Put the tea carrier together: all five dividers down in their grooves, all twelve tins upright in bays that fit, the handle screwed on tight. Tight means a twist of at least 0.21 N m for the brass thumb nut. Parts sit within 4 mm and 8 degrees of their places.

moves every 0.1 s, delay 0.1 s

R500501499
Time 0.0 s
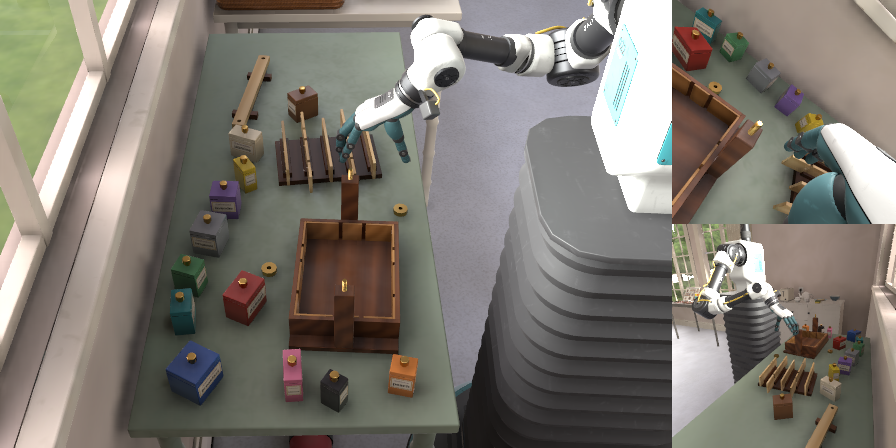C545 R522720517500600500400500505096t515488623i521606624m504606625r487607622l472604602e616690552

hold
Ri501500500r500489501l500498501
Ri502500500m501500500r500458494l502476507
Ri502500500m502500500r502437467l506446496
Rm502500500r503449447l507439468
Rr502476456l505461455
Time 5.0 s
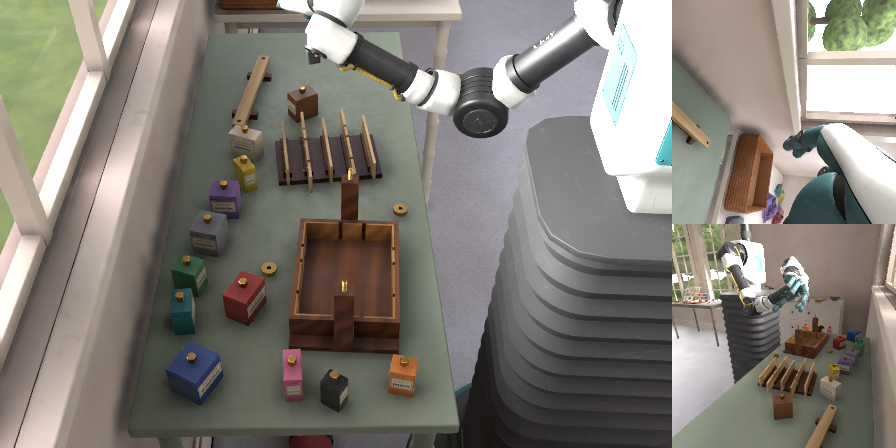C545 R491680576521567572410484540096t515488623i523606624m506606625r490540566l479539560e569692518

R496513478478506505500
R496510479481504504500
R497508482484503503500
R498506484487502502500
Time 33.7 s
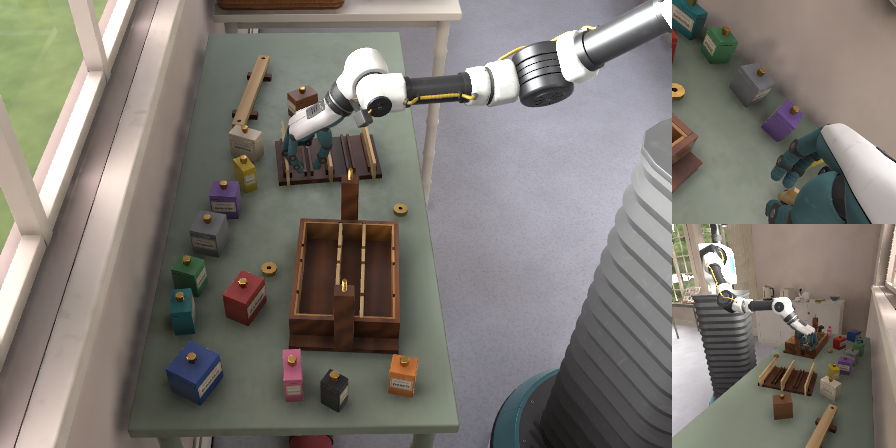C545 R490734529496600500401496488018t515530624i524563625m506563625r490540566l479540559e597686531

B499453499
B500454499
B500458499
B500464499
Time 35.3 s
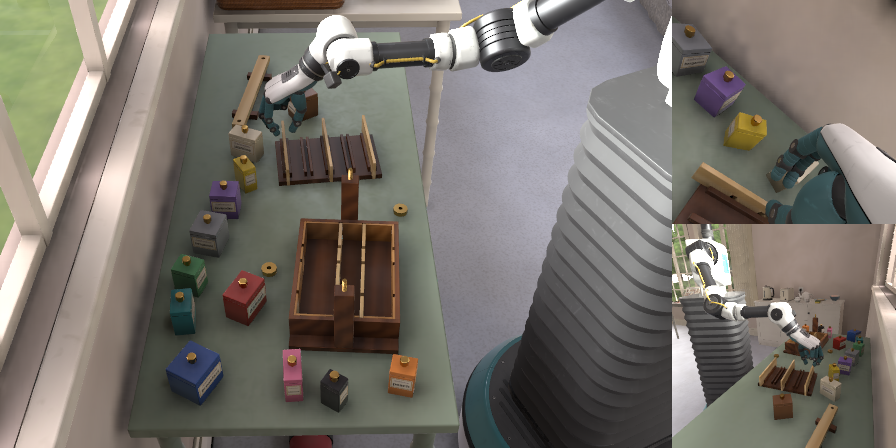C545 R478734557496600500401496489018t515530624i524563625m506563625r490540566l479540559e584686560

hold
R500505500
R500511500
R500514499
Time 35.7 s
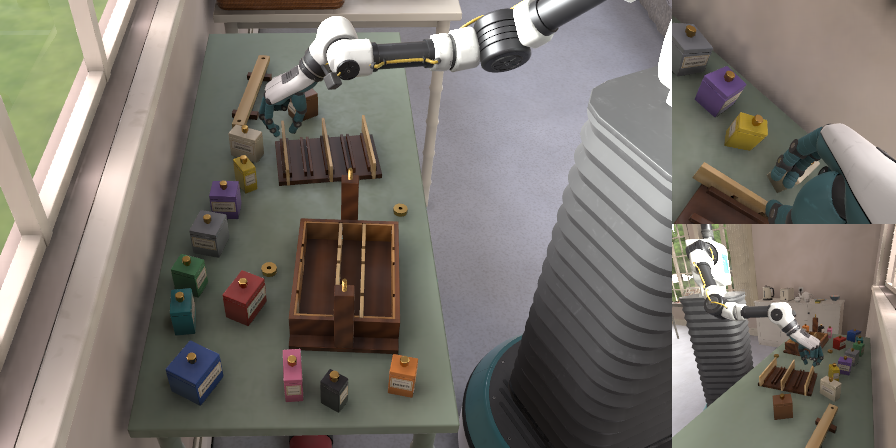C545 R478734557496600500401496489018t515530624i524563625m506563625r490540566l479540559e584686560

R501513499500499500500
R501508499
hold
hold
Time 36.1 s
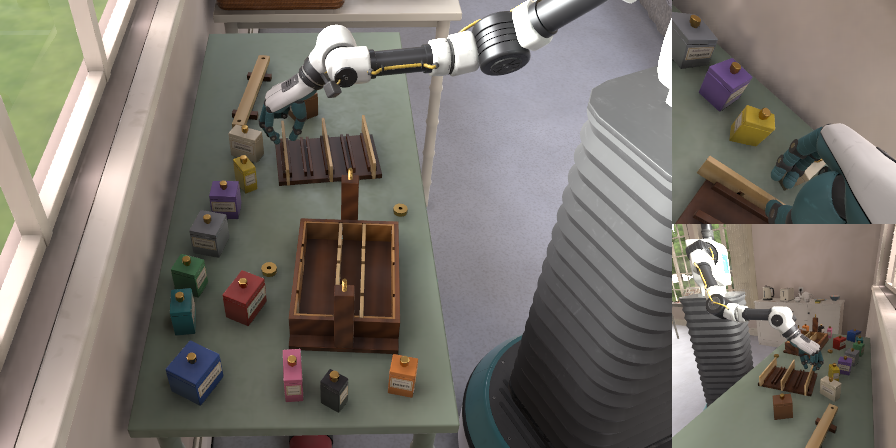C545 R477739557496600499401496488018t515530624i524563625m506563625r490540566l479540559e583687558

R501500500
hold
R501505500
R501514500
R501520499t500504500i500495500m500496500
R501519499
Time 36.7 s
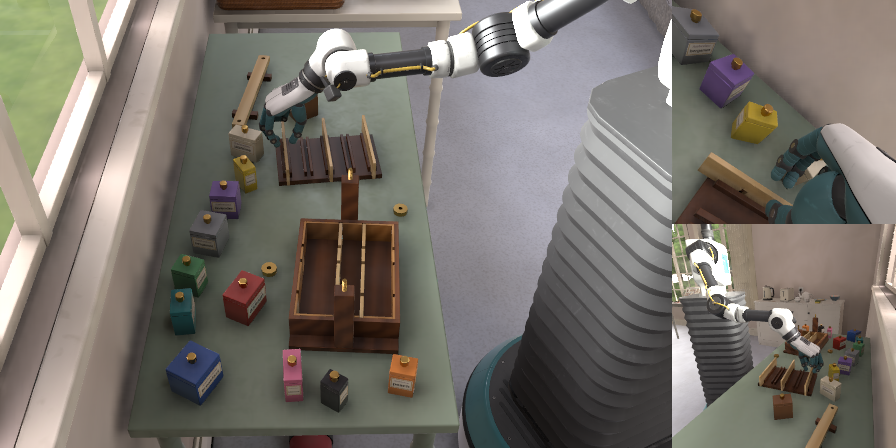C545 R477742557496600500401496488018t515530624i524563625m506563625r490540566l479540559e583687557

R501512499t500504500i500495500m500496500
R501506499t500504500i500495500m500496500
Rt500504500i500495500m500496500
Rt500504500i500495500m500496500
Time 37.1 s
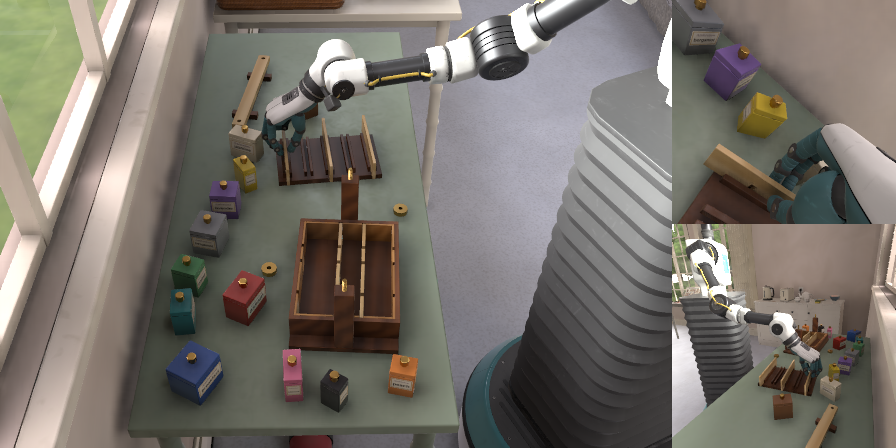C545 R477747557496600499401496488007t515535624i524556626m506558625r490540566l479540559e582687555

Rt500502500i500497500m500496500
Rt500499500i500500499m500496500
Rm500498500
Rt501507498i499495499m500499499r500500499
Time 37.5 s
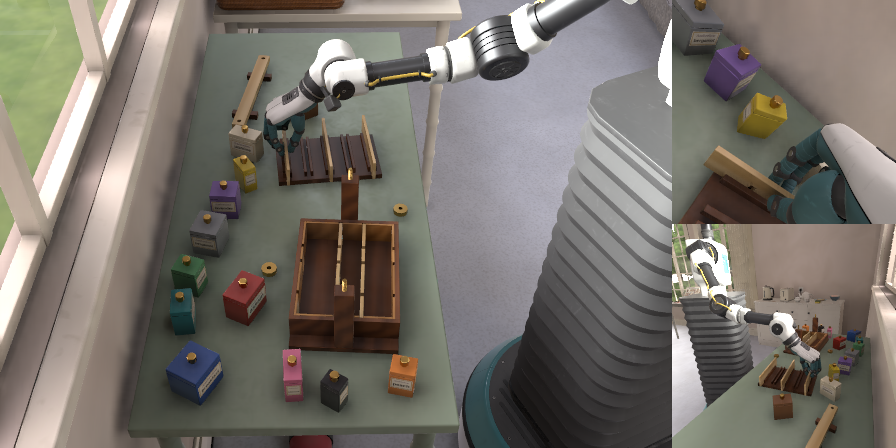C545 R477747557496600499401496488005t515535625i524554626m506554625r490540566l479540559e582687555

Rt501514496i499493498m500497498r500500497l500500498
R501500501t502517494i498491497m499495497
Rr500500497l501500497
Rt501515495i498491497r500500497
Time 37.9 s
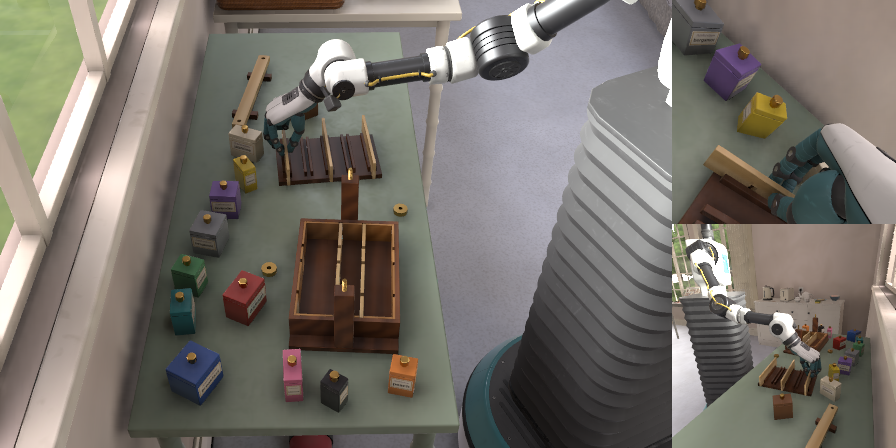C545 R477747557496600499401496488002t515538624i524554626m506554625r490540563l479540557e582687555

Rt501514495i498491497m500494497r500500497l501500498
Rr500500497l500500498
hold
R501499499r500500497l500500498
R501491499
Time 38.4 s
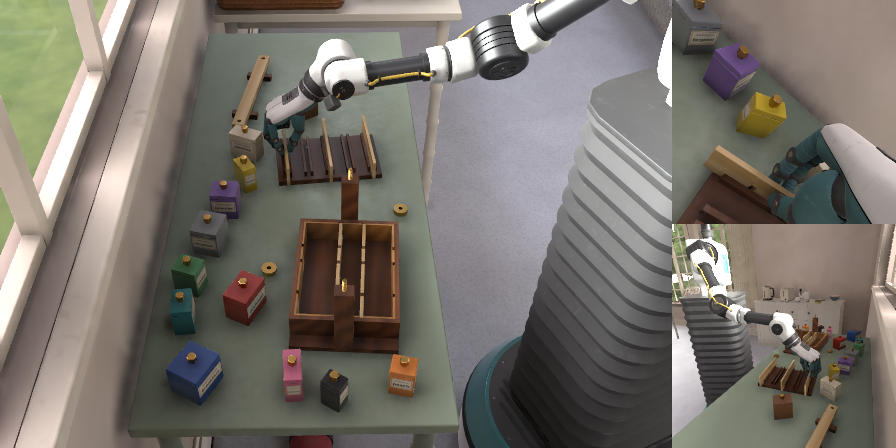C545 R477747557496600499401496488002t515537624i524553626m506554625r490540560l479540554e582687555

R501480498r500501498l500501498
R501466492500497501500
R501459482500493500500
R501464467500488500500t502514495r499501499l500501499
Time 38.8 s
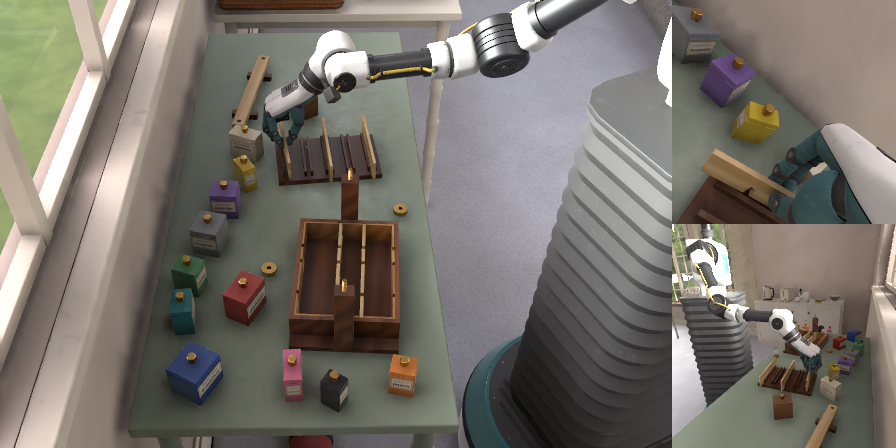C545 R477740556495600500401495487001t515537624i524553626m506554625r491541558l479541552e583687557

R501475455500483500500
R502489446500480500500
R503496446500479500500i497491496r500501499
R505500447500480499500
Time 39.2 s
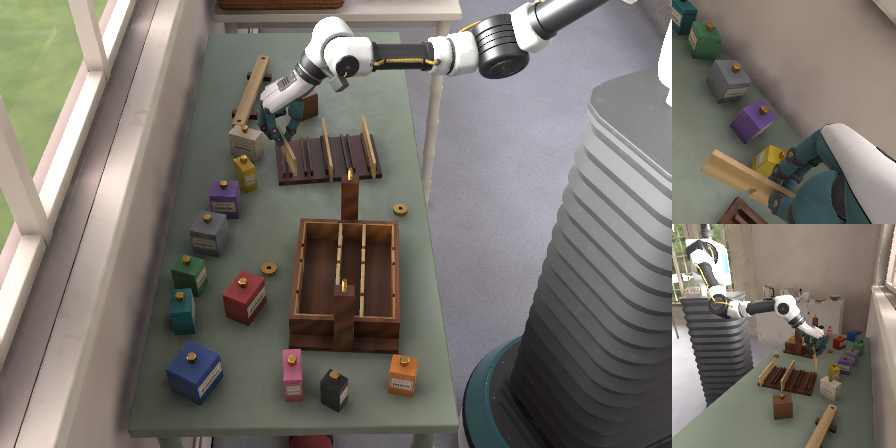C545 R477729541495600499406495467001t515537624i524553626m506554625r490542557l478542551e582687554

R507499448500480500500
R509500448499480500500
R511500448499479500500
R513500449500479500500
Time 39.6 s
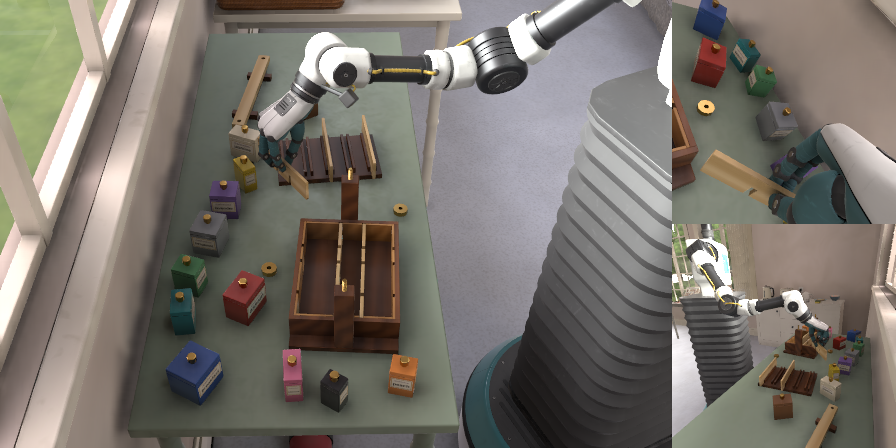C545 R479729520496600498418495443001t514537624i523553625m506554625r490542556l478542551e580688544

R514500450500480500500
R516500450500480500500
R518500450500480500500
R520500452500480500500
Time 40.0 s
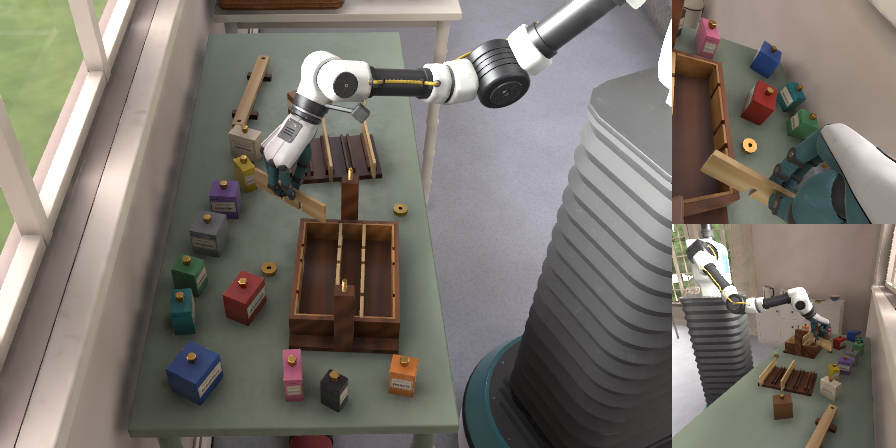C545 R485729501497600497437496423001t514537624i523553625m506554625r490542556l478542551e578688533

R521500452500480500500
R523500453500479499500
R524500453500480500500
R526500454499480500500
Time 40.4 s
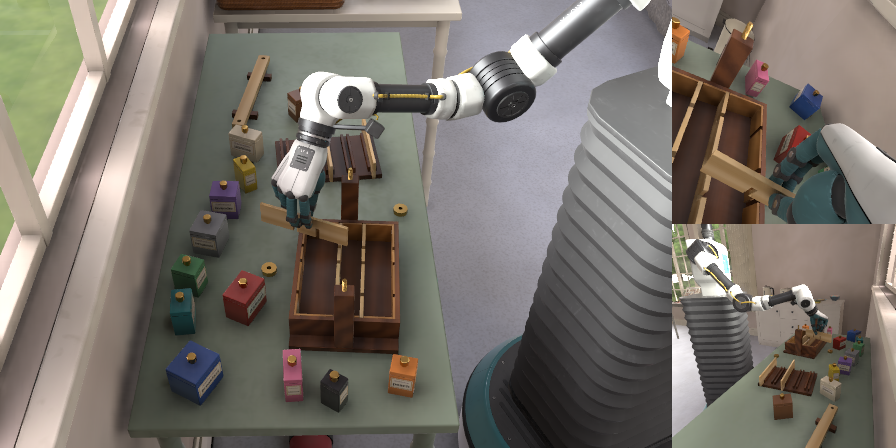C545 R492729482498600497460496408001t514537624i523553625m506554625r490542556l478542551e578687522

R528500453499480500500
R530500454500482500500
R530502456500485500500
R525509466500490499500
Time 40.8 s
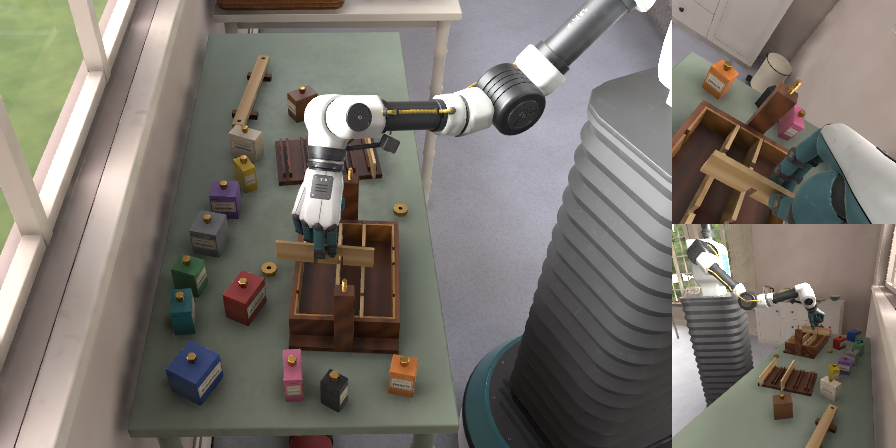C545 R503729464499600496486495401001t514537624i523553625m506554625r490542556l478542551e580686511

R516515479500495499500
R507514492
hold
hold
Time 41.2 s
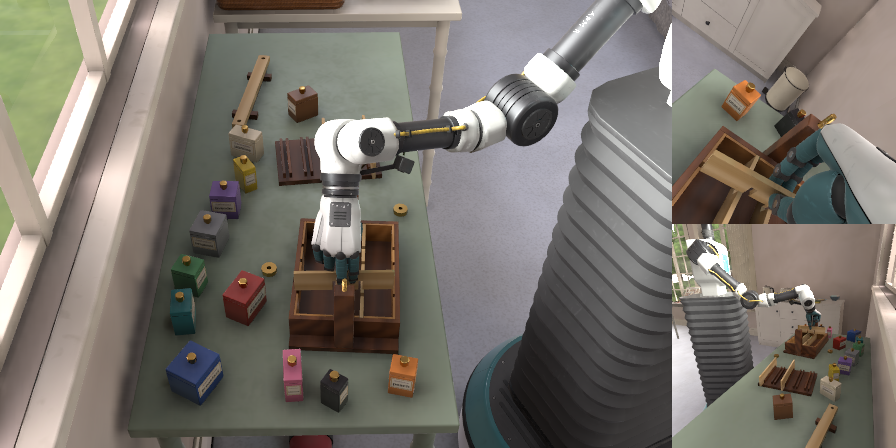C545 R510733454500600496495496400001t514537624i523553625m506554625r490542556l478542551e583686505

hold
hold
R503501498500504500500
R503501498499507500500
